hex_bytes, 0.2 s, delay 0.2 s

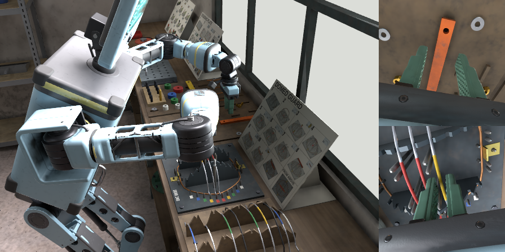R 6 766 1077, 0 100 0, -97 0 -24, 13. L 142 796 1441, 0 100 0, -23 0 97, 40. Base. Camera 868, -2 52 85, 100 4 0

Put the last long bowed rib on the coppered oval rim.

9DB76972D800800800E24800800800800800800A37800800800
